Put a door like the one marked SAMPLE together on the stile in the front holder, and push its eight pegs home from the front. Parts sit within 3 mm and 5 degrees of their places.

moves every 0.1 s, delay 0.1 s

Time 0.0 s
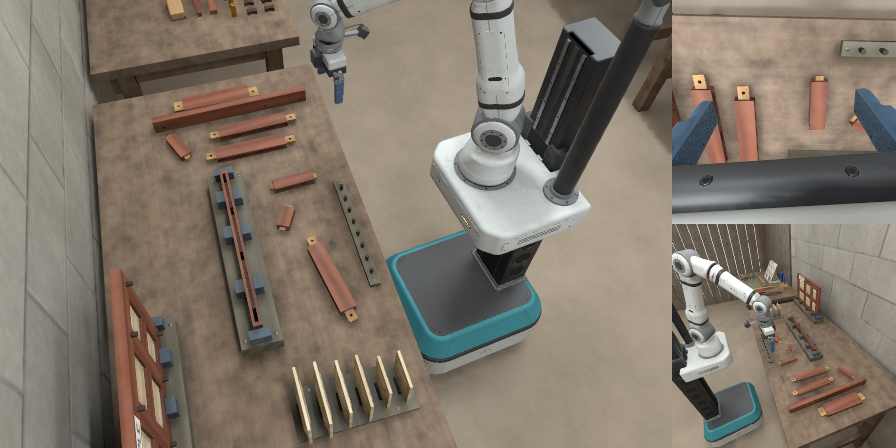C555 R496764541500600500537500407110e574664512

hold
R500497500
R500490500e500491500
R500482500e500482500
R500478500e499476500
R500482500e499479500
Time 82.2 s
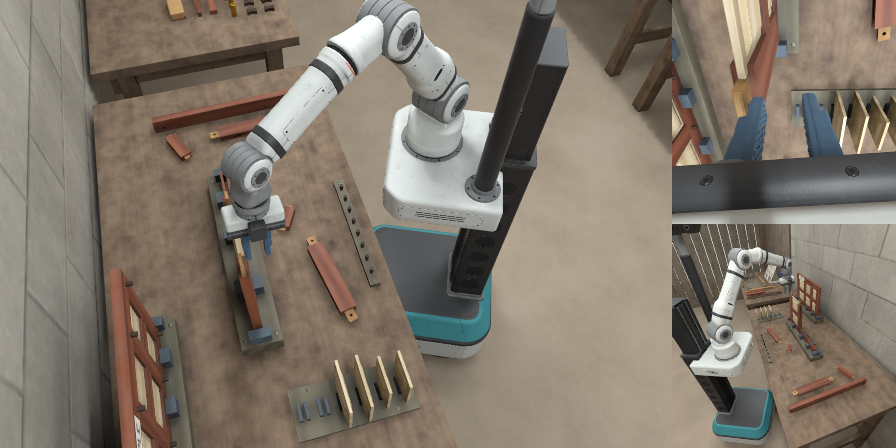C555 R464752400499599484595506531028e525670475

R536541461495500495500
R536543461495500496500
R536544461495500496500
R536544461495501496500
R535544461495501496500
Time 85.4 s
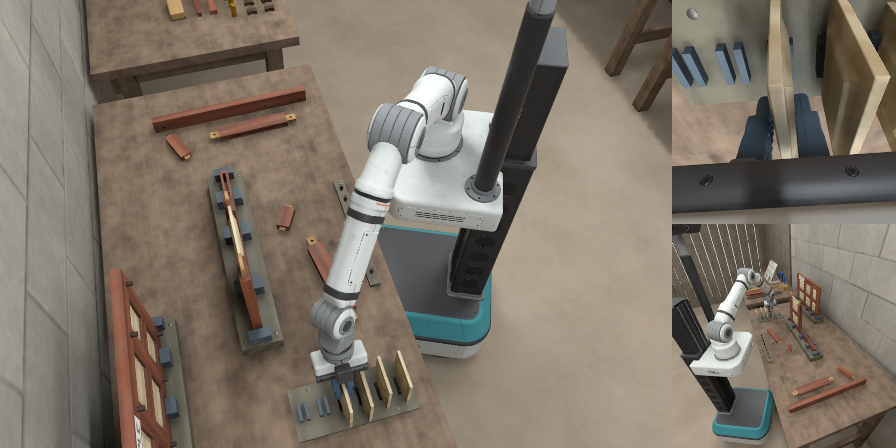C555 R503813353509594467596500527016e528702439

R500496500
R500492500
R500486500
R500482500
R500483500
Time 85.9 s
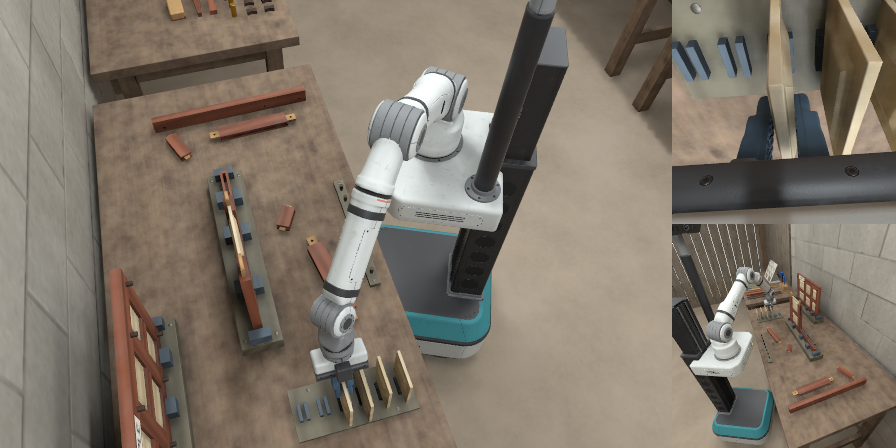C555 R503809353509594467596500527015e529699441

R500487500
hold
R500497500
hold
hold
R498498508501500500500
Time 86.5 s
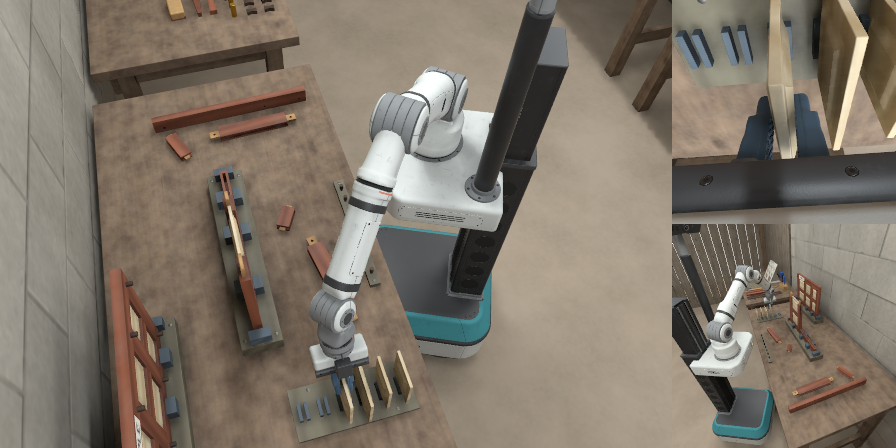C555 R503805353509594467596500527015e530697442

R496496518502499499500
R492492535503498499500
R489489548504497498500
R487486559505497498500
R486486564506497498500
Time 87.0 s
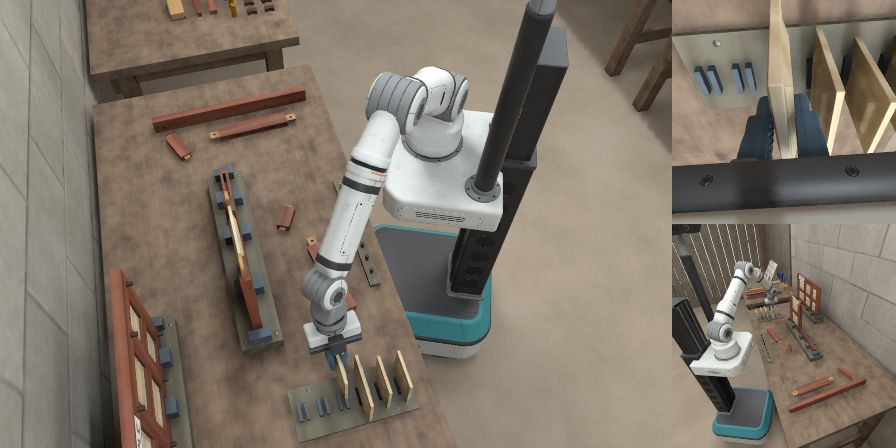C555 R499801371512595472595497530015e527687451

R486486567505497498500
R486485567504497498500
R486485567503498497500
R485485566503499497500
R485485566
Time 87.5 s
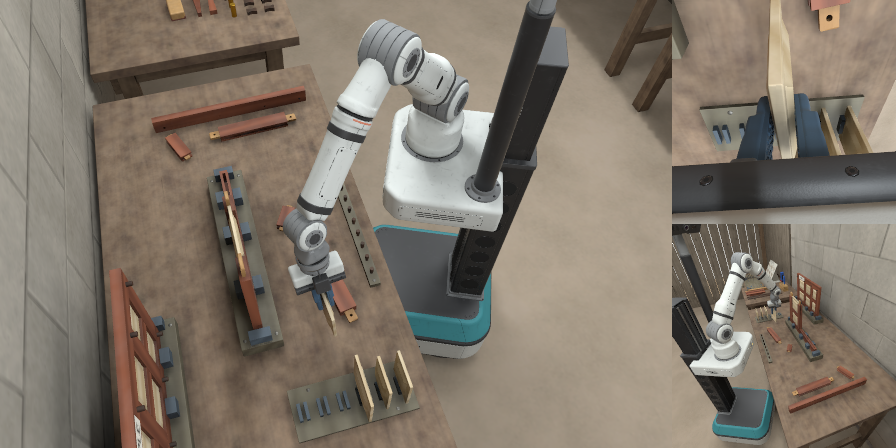C555 R492794405517596478594491533015e524674469

R485485566501500498500
R486485566501501498500
R484486564500502498500
R479487561499503499500
R472490557498504500500
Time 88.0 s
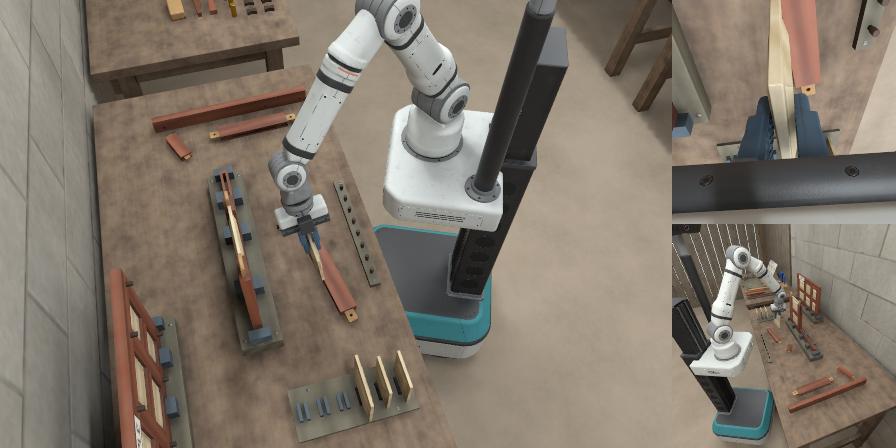C555 R484787437519595477594489531015e524664489

R461496549498504501500
R451501542497503502500
R443504536497503503500
R440505533497502504500
R441506529497501504500
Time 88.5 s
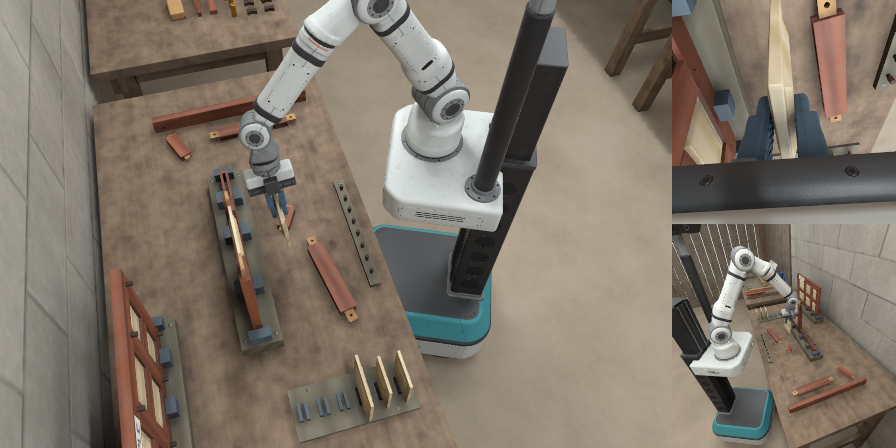C555 R460787458514594471596494526015e513667499

R444507524497500505500
R451508514497500504500
R460508503498500503500
R472508494
R482508491
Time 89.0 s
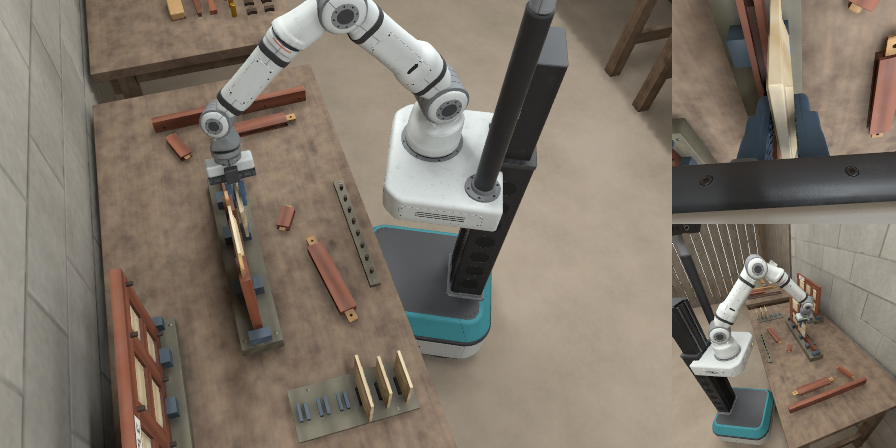C555 R437791463510594467596499527015e500676501

R492506492
R497504495
hold
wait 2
R501500500
R501502499
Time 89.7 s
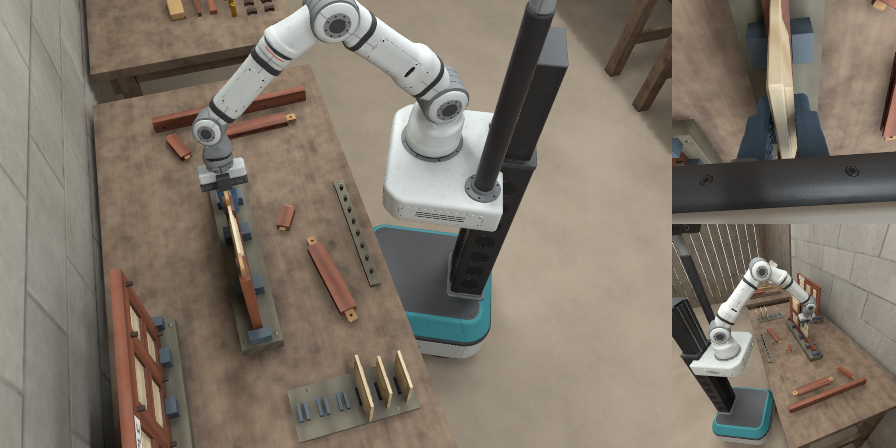C555 R435793461509594467596500527015e498678500

R500503499500500501500
R500505499
R501504498
R502504497
R501502496
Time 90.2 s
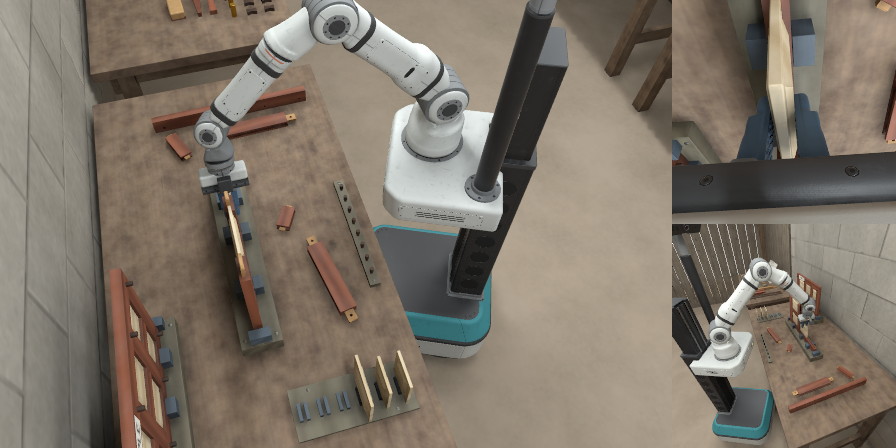C555 R435795460508594467596501527015e498679499

R501502496
R501502495
R502502495
R502502496
R501503498
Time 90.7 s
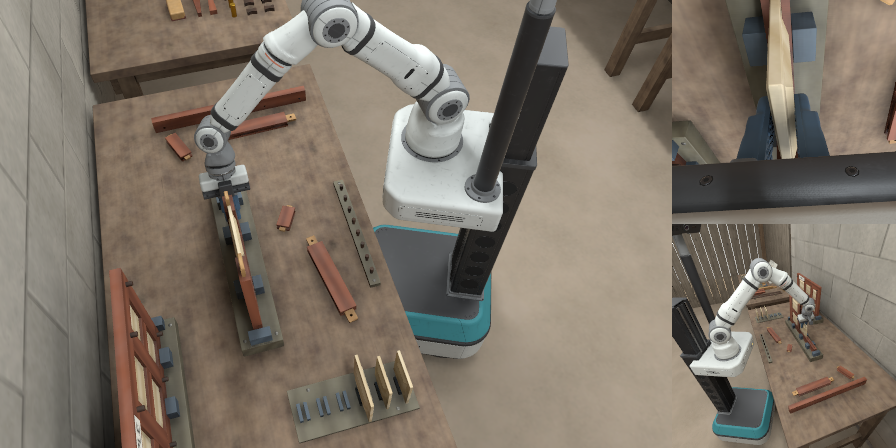C555 R436797458508594467596501526015e497680498

hold
R500499500
hold
hold
hold
hold
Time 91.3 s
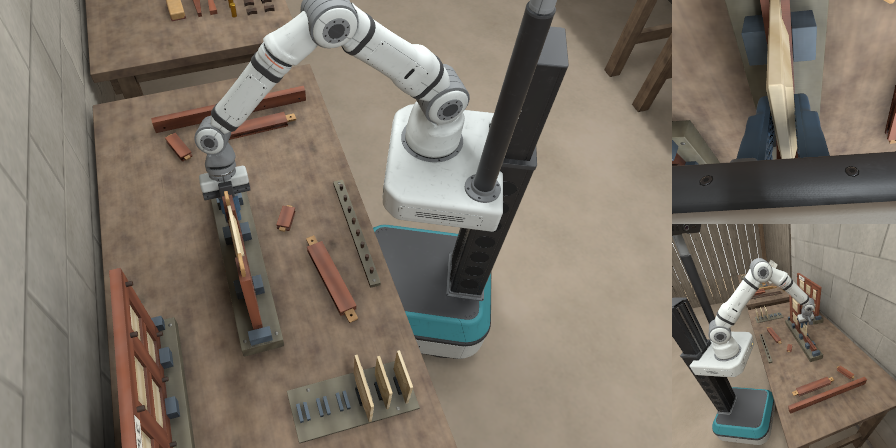C555 R436797458509594467596501527015e497680498

hold
R500500500500500500513
hold
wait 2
R500498500
R500492502
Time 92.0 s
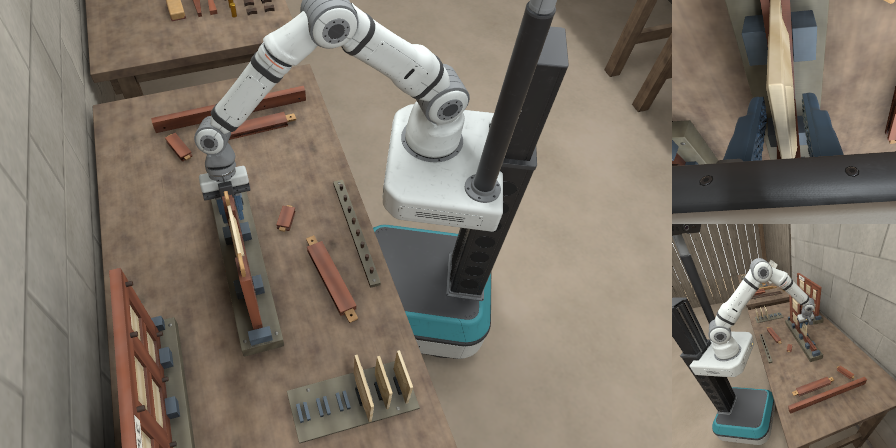C555 R436797458509594467596501527028e497680498

R499485506500501500500
R498476515501503499500
R497471525502505498532
R496479539504511497500
R497494551506518496500
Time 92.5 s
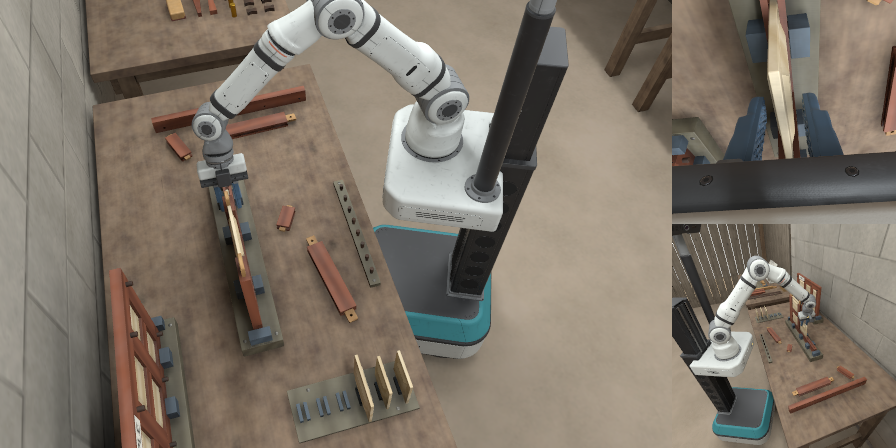C555 R435787465508594468598499522035e502674503

R498509561508524494500
R499517566509527494500
R499521568509529494500
R499522568509529495500
R499522569509529495500
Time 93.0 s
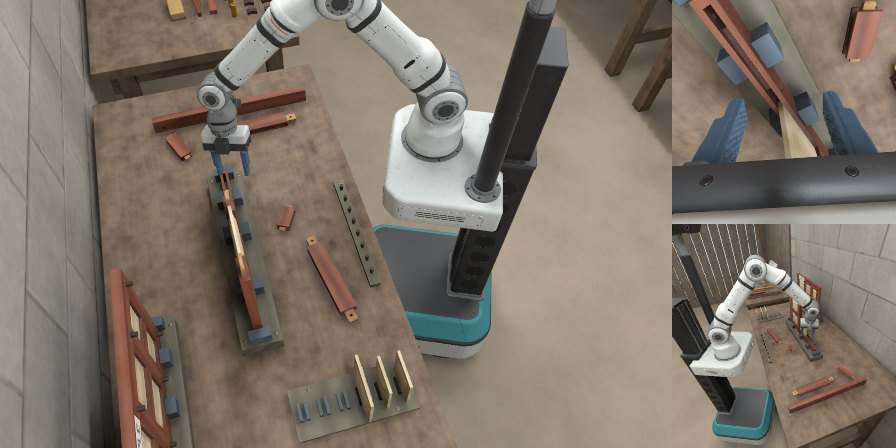C555 R434793497506597478597489477060e500674516

R499522569508529496500
R499522568508529497500
R499521568508528498500
R499521568508528498500
R498521568507528499500
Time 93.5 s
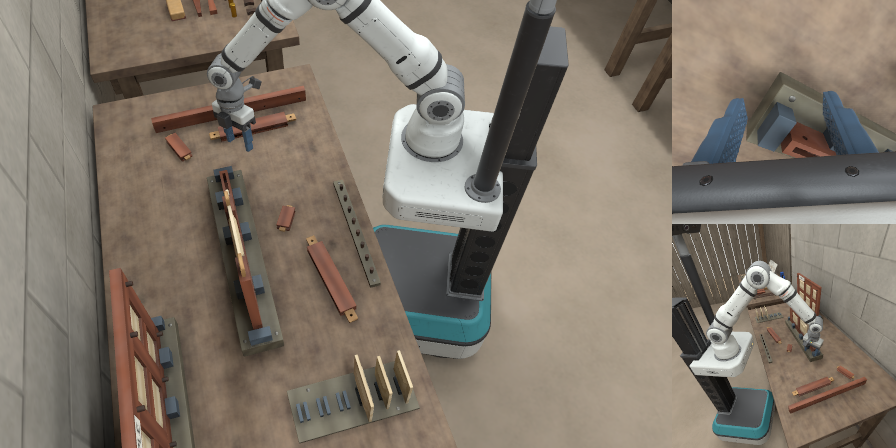C555 R434803531503599488573490432060e495679530

R498522568507528500500
R498521565507527501500
R499519555506522501500
R499516542505517501500
R499511524503510501500
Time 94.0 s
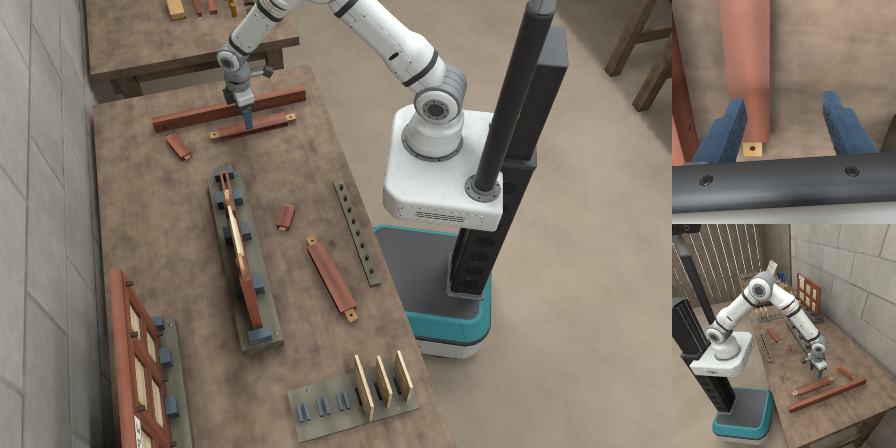C555 R433813562500600498536498407060e492687544

R499507511502505501500
hold
hold
hold
R500505499
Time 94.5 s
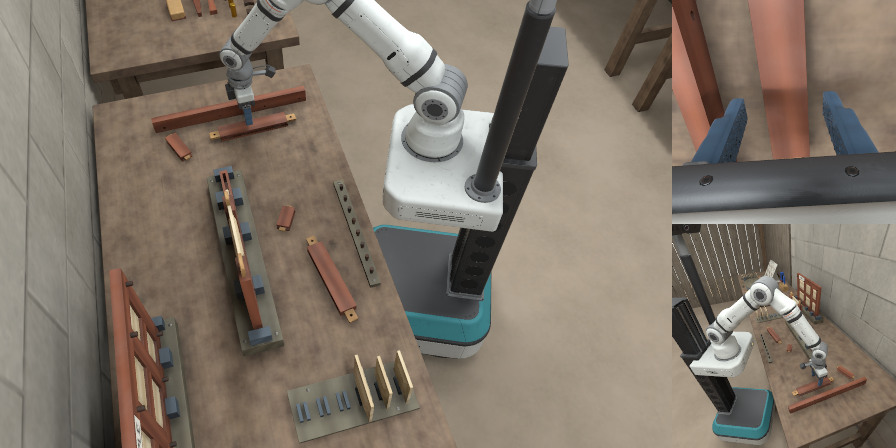C555 R433816567499600500530500404060e491688545

R500512499
R499521499500499499500
R499525500
R499525500
R500522500
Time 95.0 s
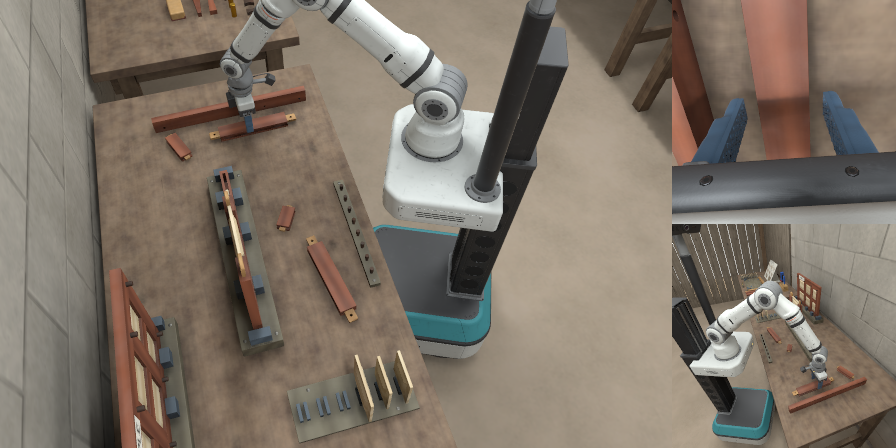C555 R432826566500600500530500405060e486694547

R500516500
R500510500
R500504500
hold
hold
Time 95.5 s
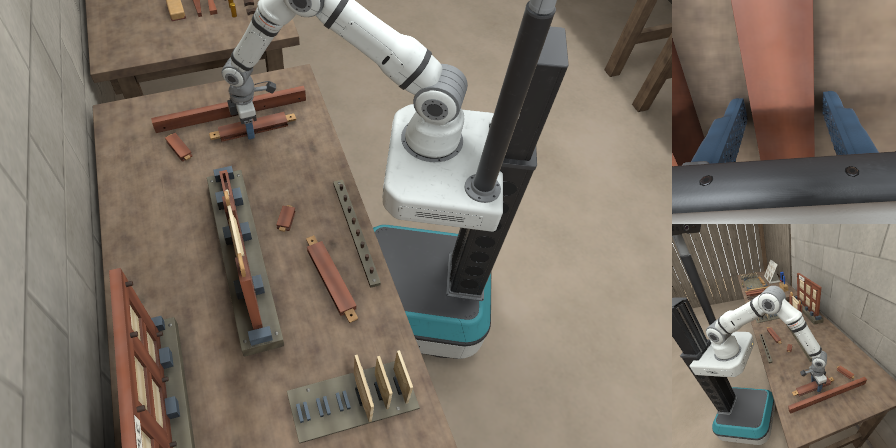C555 R432831566500600500530500405060e484698547

R500500500500500500474
hold
hold
hold
hold
hold
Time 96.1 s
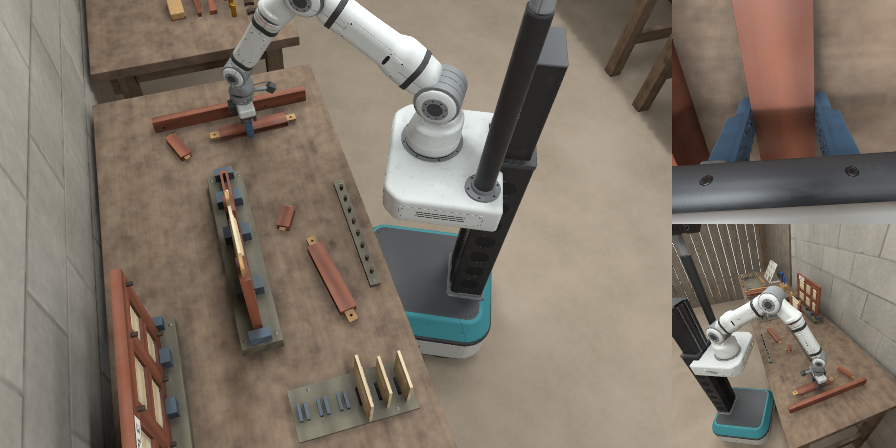C555 R432831566500600500530500405044e484698547

R500498500
R500493500
R500486500
R501476500
R501469500
R500471500
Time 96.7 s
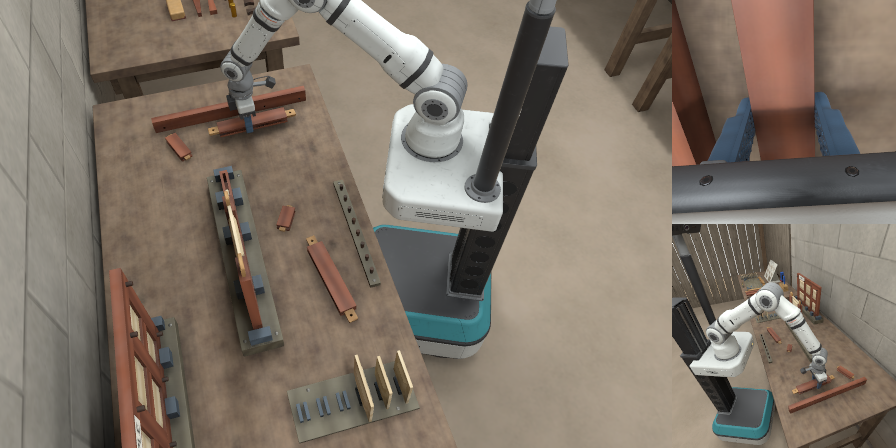C555 R432822566500600500530500405044e488692546

R500479500
R500490500
hold
hold
hold
R500496494501500503500
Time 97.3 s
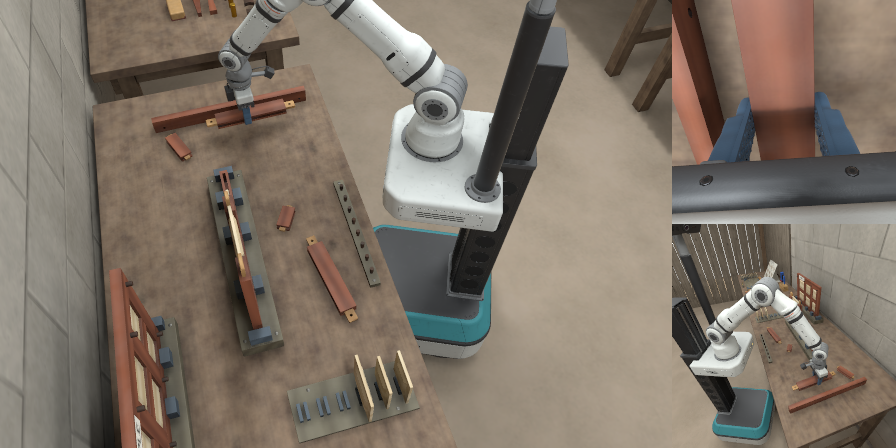C555 R432817566500600500530500405044e490689545

R500492488502501507500
R501486477503501513500
R501481468504501518500
R500477461505501521500
R500475458504501523500
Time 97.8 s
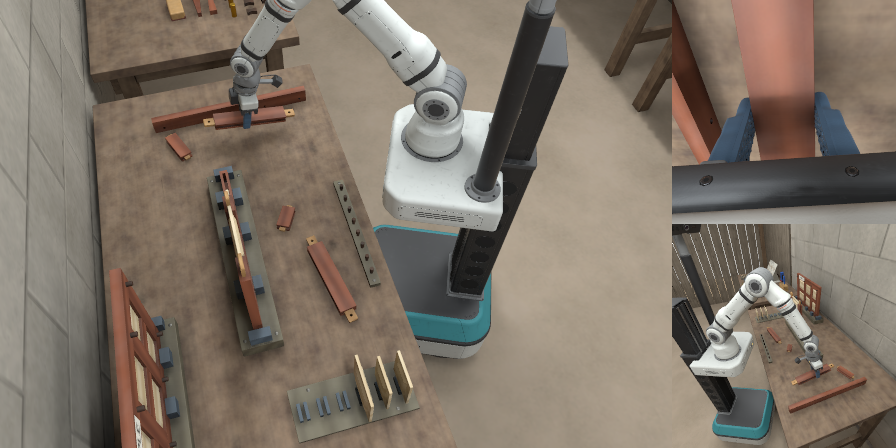C555 R432810554476597506527513405044e498678536

R500476457502501524500
R500476458500500524500
R500475458499499524500
R500474455497499524500
R501474455495498524500
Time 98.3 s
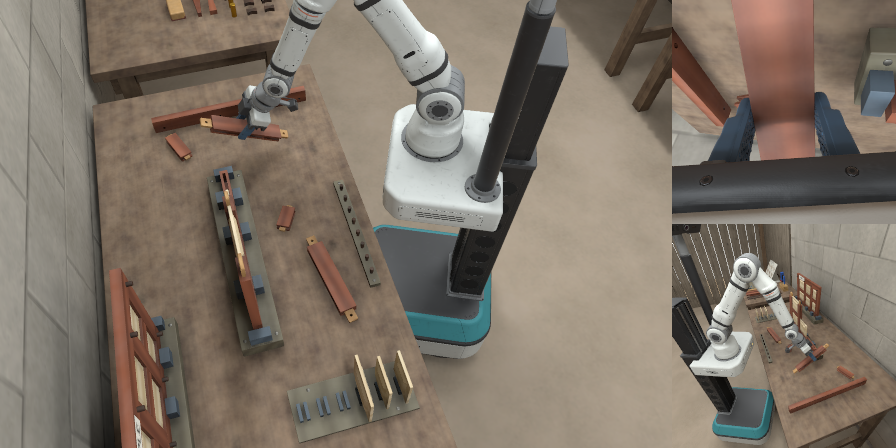C555 R432798533439579507519523405044e509668525

R501474455493497524500
R501474455492496524500
R501473455491496523500
R502472455491495523500
R502472455490494523500
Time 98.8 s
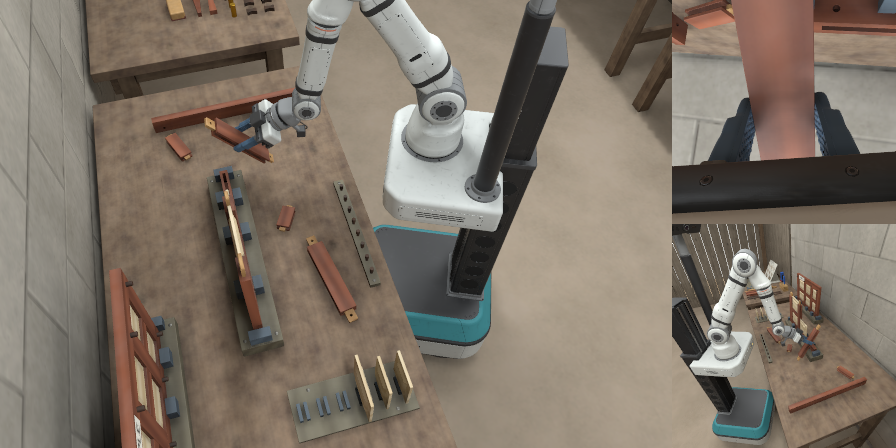C555 R433784510413548494516517403044e510667515

R503472455488494523500
R502472456487493523500
R502474457487493522500
R499478460487493519500
R492486467490494514500
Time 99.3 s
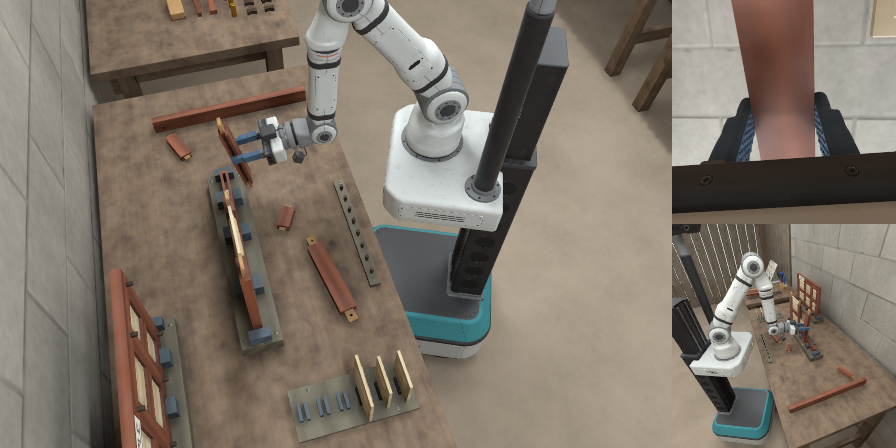C555 R434771488403510477523504403044e503673504

R486494474494496510500
R485501482497498505500
R487504487
R492504493
R497503496
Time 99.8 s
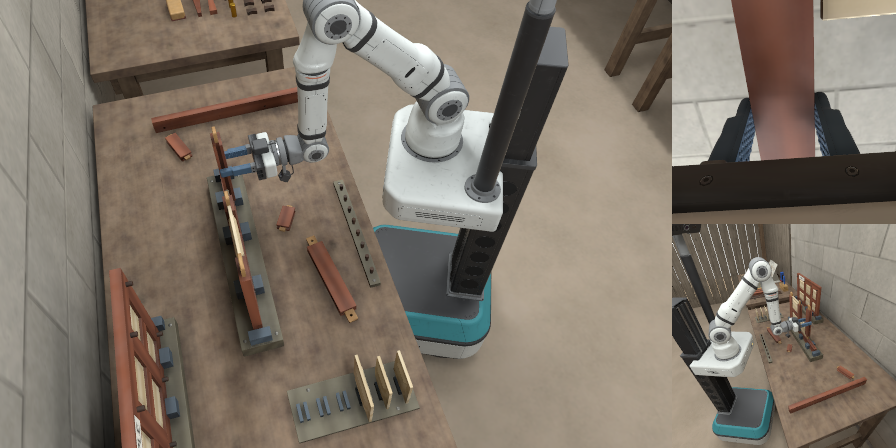C555 R428771479404500473527500404044e498679499

hold
hold
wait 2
R500500498
R501500497
R502500496
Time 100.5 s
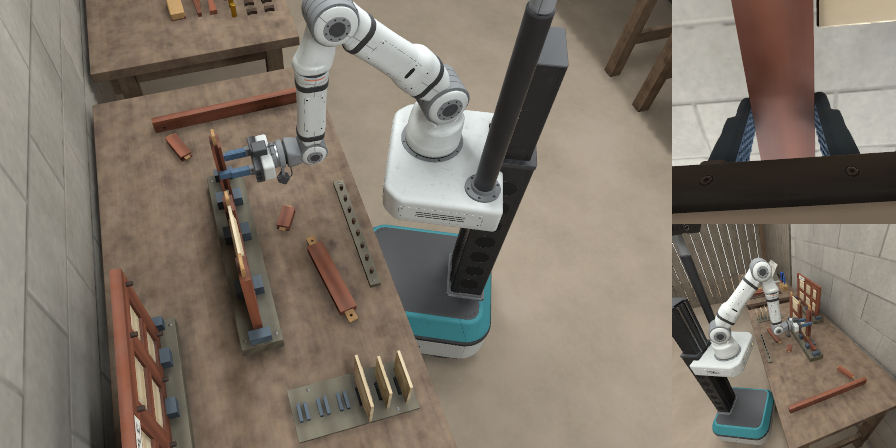C555 R428771478404501473527500404044e498679498

R502500495
R502500494
R501501495
R501502496
R501503498
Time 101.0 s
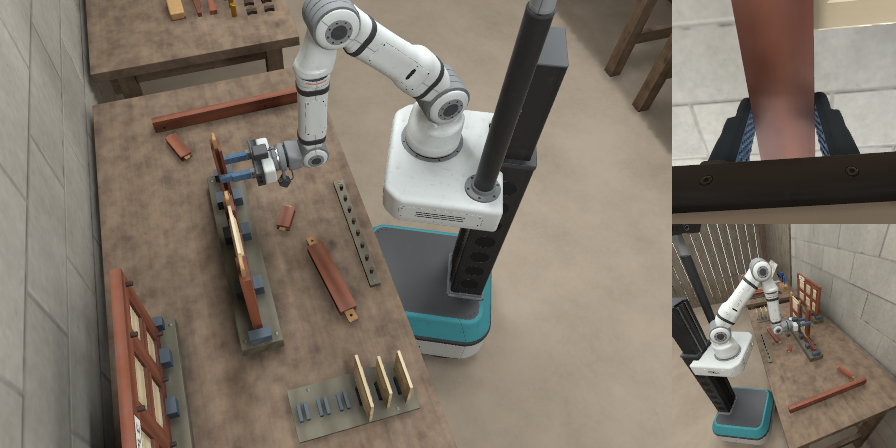C555 R429772476404501473527500404044e498680496

R501504499500500501500
R500504500
R500506500
R500505500
R500505500
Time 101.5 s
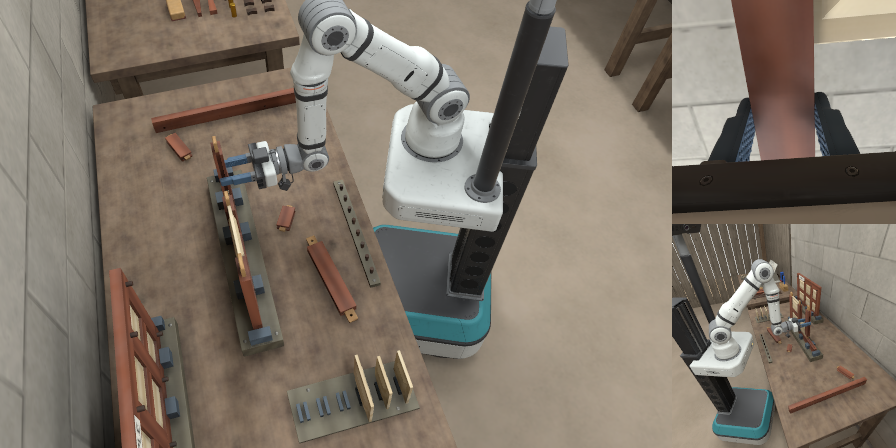C555 R429774475404500473527500404044e495683494

R500505500
R500505500
R500506500
R500506500
R501505500
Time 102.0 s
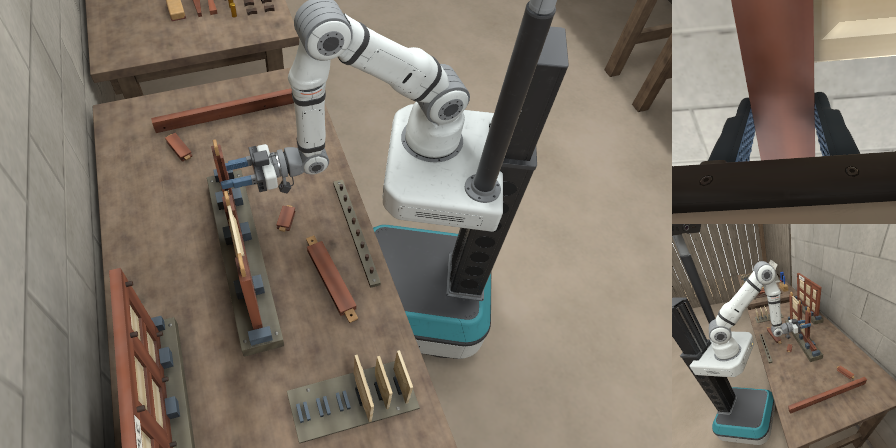C555 R429777475404500473527500404044e493685494

R501505500
R501505500
R500505500
R500504500
hold
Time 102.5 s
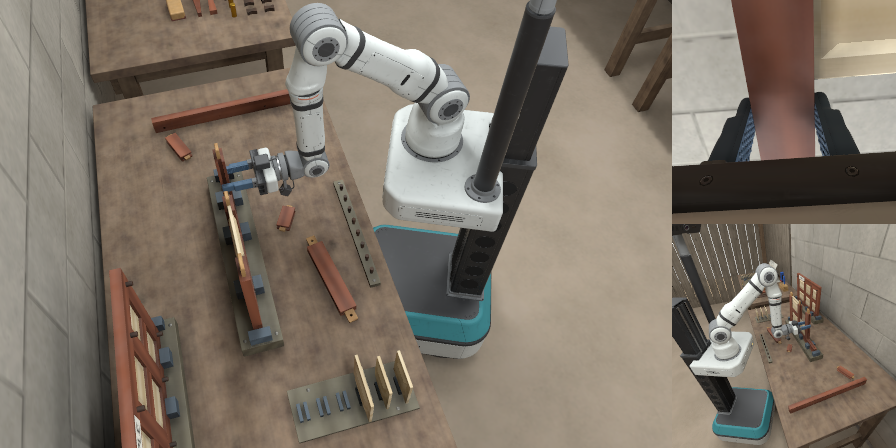C555 R429780475404500473527500404044e491687493

R500499500
hold
hold
hold
hold
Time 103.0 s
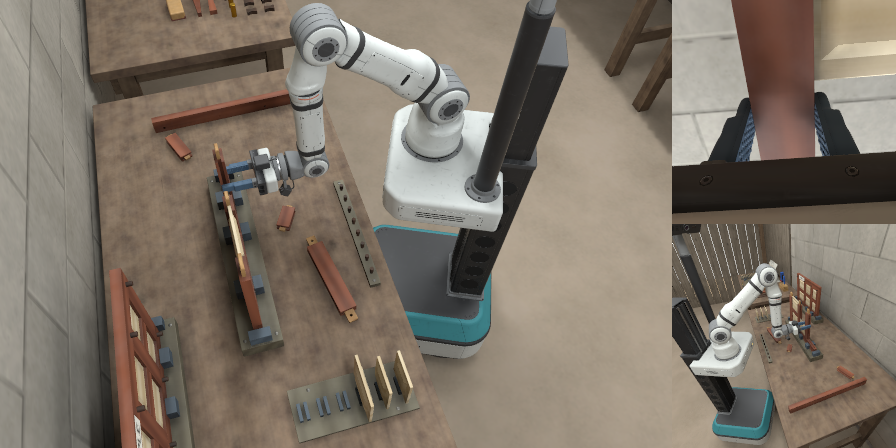C555 R429780475404500473527500404044e492687493

hold
R500500500500500500512
hold
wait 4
R503500501
R508500502
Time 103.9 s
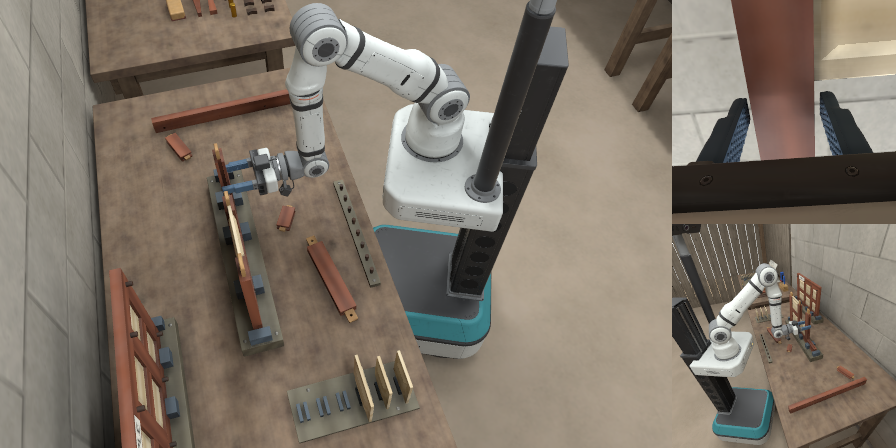C555 R429780475404500473527500404056e492687493

R515500506500501498500
R521501511499502496500
R521503518499503491494
R514506525498504486500
R505509531496507482500
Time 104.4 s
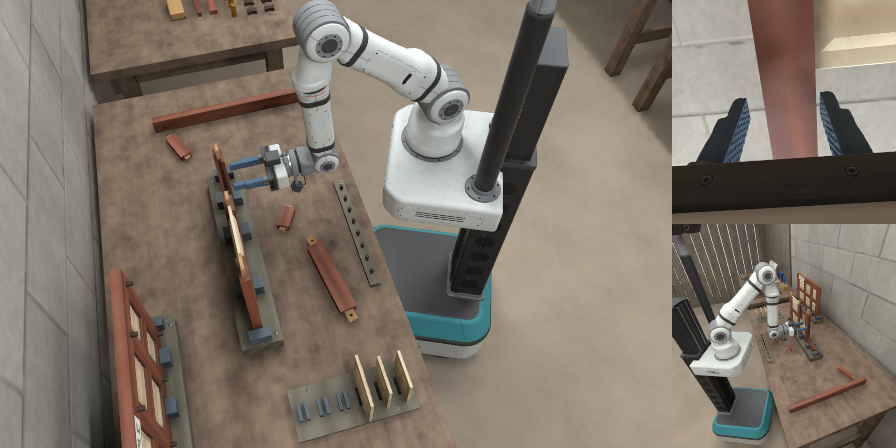C555 R437781481403508476524497403050e495682496

R498514534495509479500
R493518535495510477500
R490520535495510477500
R486521535495511477500
R481519533494511479500
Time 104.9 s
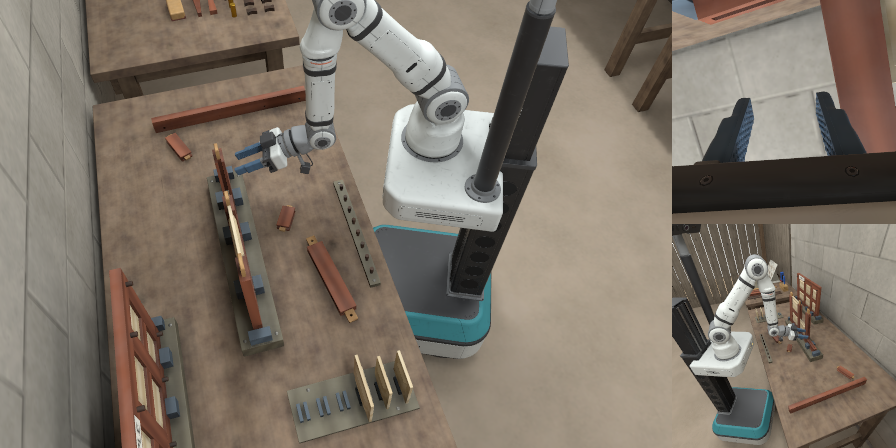C555 R435789498410541489505483402050e503673508

R477517531494512480500
R476515531494512481500
R476514530494512481500
R476515530493512481500
R476515530493512481500
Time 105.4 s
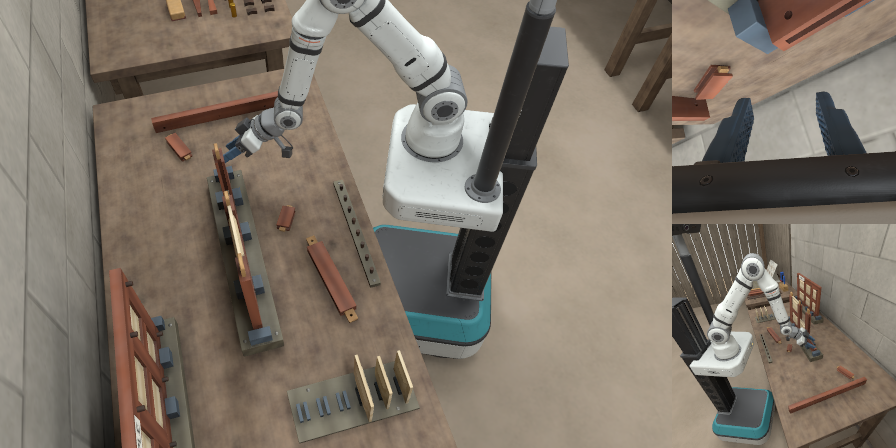C555 R423797514427569499477475406050e502672517

R476515530494512481500
R476514530494512481500
R476514529494512481500
R477513530495511482500
R479513529495511483500
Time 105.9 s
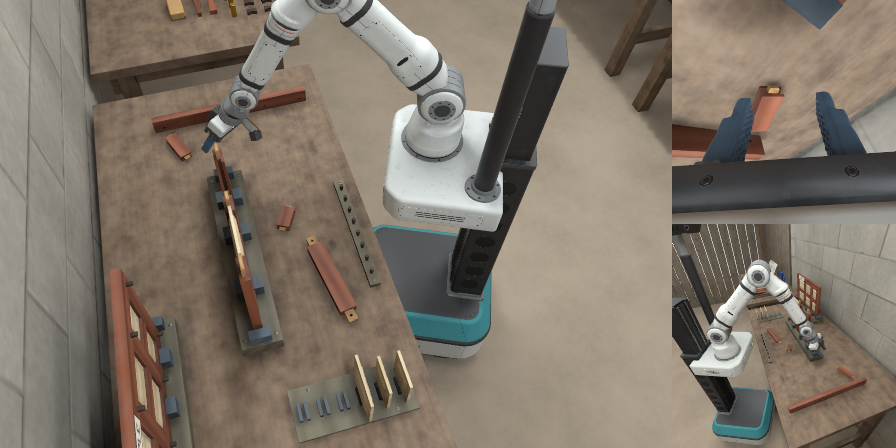C555 R410805529454588503450476416050e493681524

R479512527496511483500
R477511525496511484500
R475510521497510485500
R474509518497509486500
R473507513497508488500
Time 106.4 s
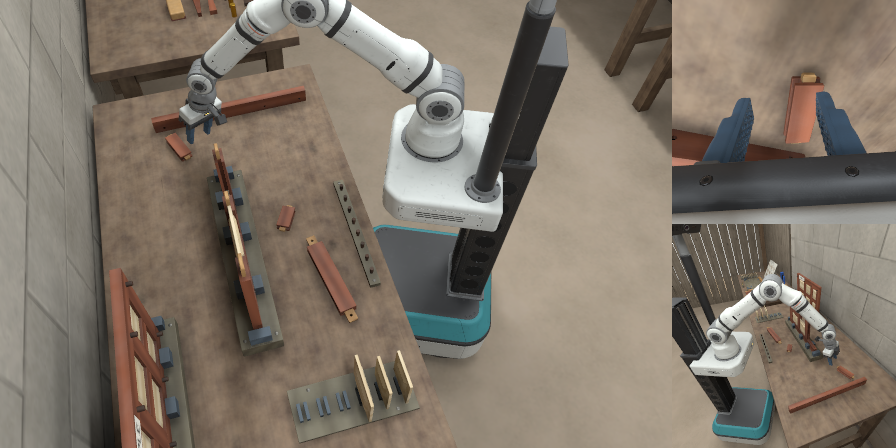C555 R399810541480598502431488429050e481697531

R472505510498507490500
R473504508499506491500
R474504506499505493500
R478505505499505495500
R484505504500504497500
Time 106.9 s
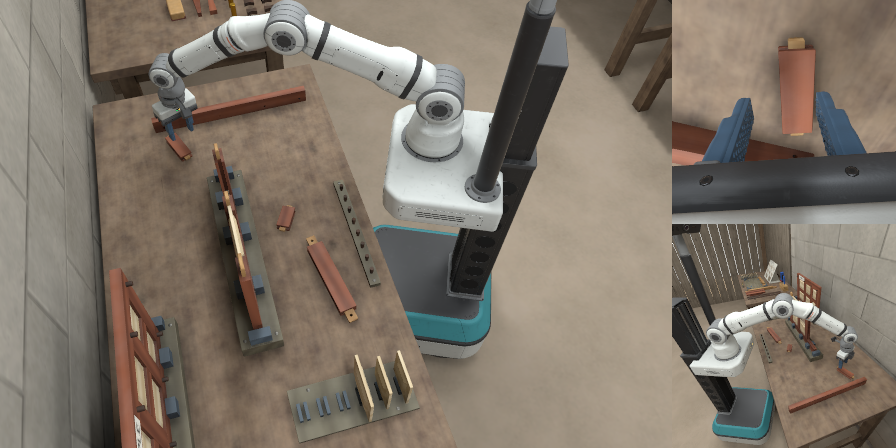C555 R385813546497600500422498437050e470719533

R491504503
R495503501
R498502500500500500500
R500501500
hold
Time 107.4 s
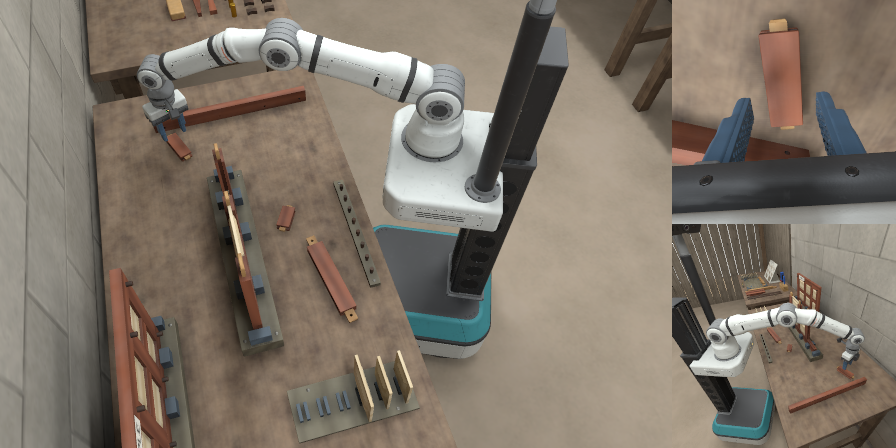C555 R381815547500600500420500439050e468726533

hold
hold
R500504500
R500509500
R500516500
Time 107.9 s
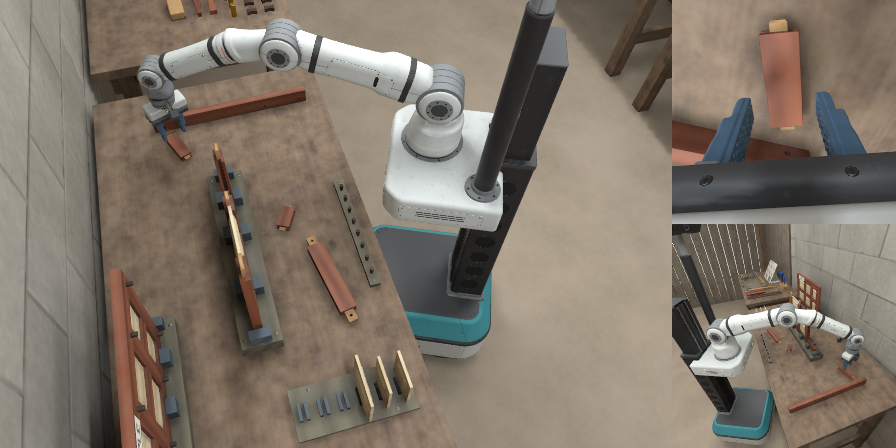C555 R382816547500600500420500439050e468726533

R500520500
R500521500
R500519500
R500513500
R501509500
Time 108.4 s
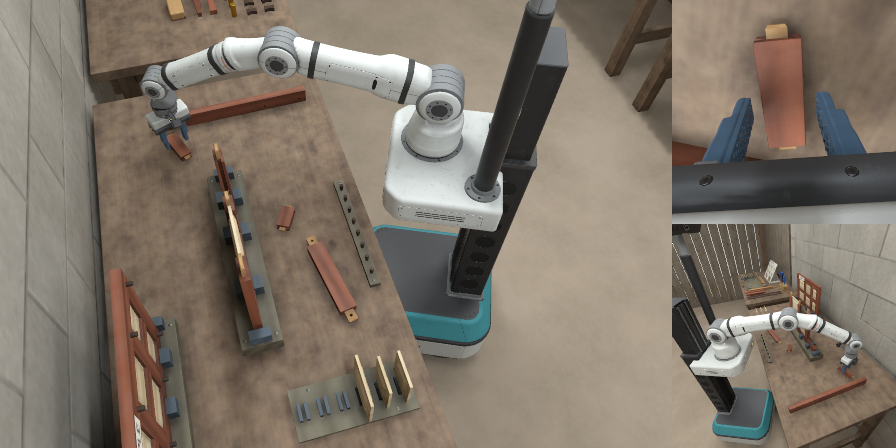C555 R381825547500600500420500439050e467733534

hold
hold
hold
R500499500500500500476
hold
hold
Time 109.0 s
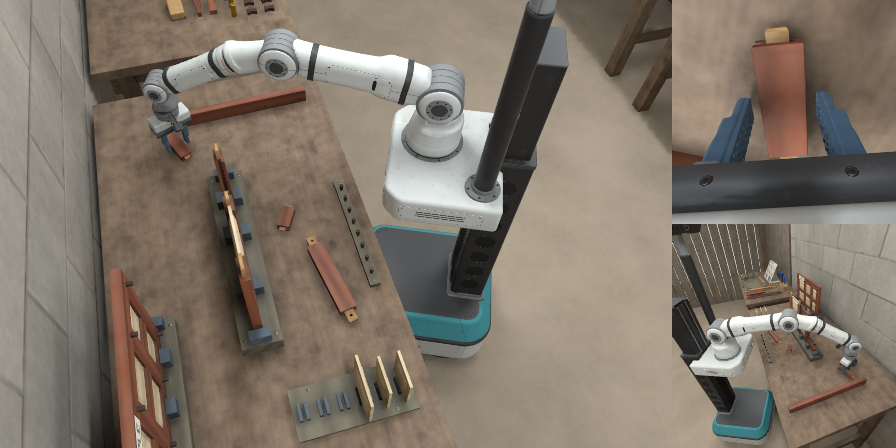C555 R382827547500600500420500439046e467733534

R500500500
hold
hold
R500497500
R500491500
R500481500
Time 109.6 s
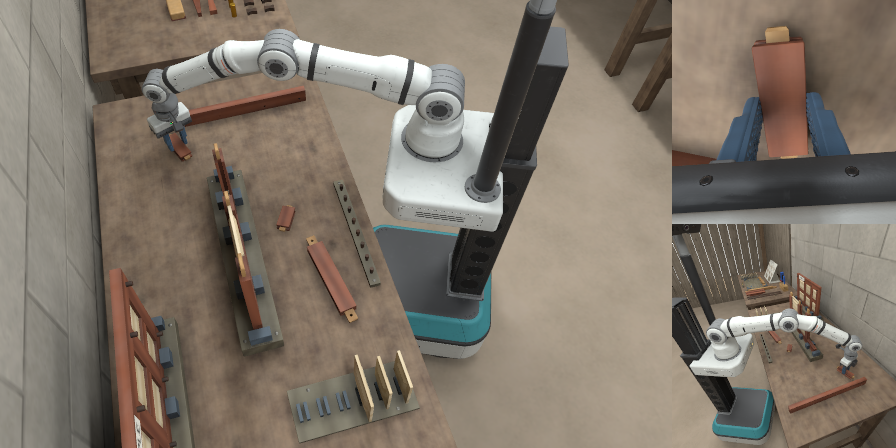C555 R381826547500600500420500439035e467732534

R500471500
R501469500
R501475500
R501485501
R500493501
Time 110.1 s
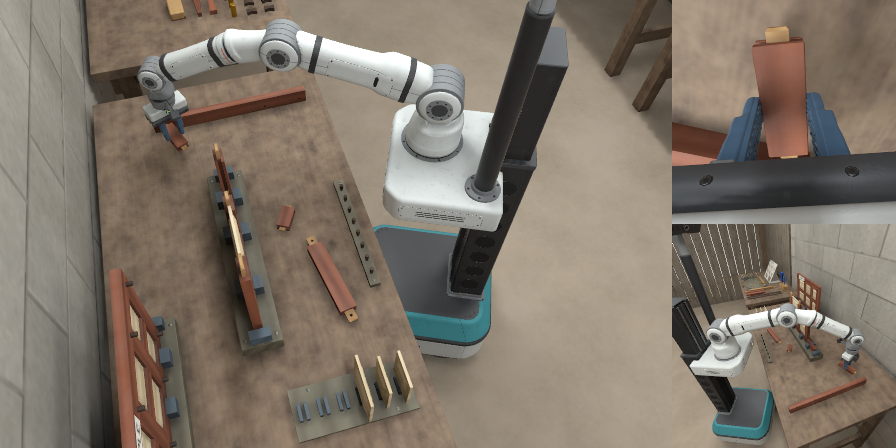C555 R382814547499600500420500439035e469725533

R500498500
hold
hold
B496500500
B486500500
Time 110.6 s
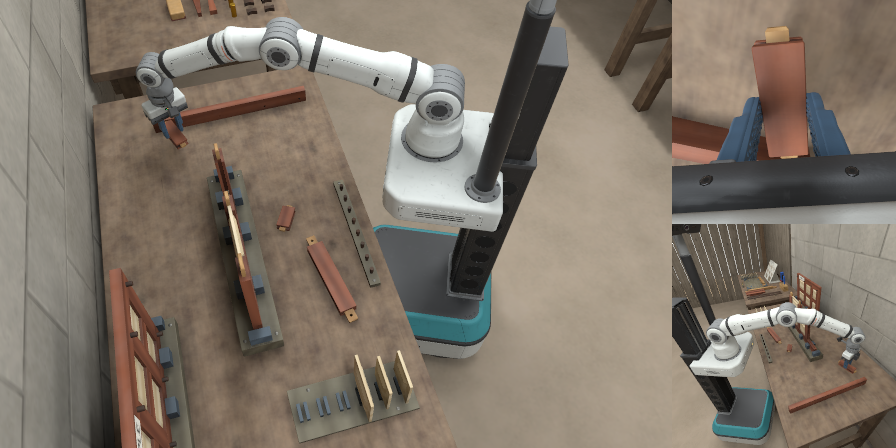C555 R382813547500600500420500439035e469724533

B476500501
B473500501
B481500501
hold
hold
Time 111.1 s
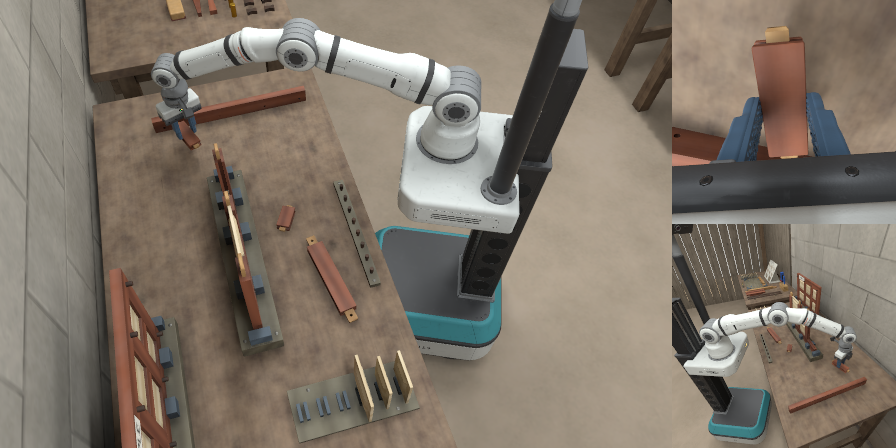C555 R391813545499600500420499439035e478724532

hold
hold
hold
hold
R503498498 B500500500
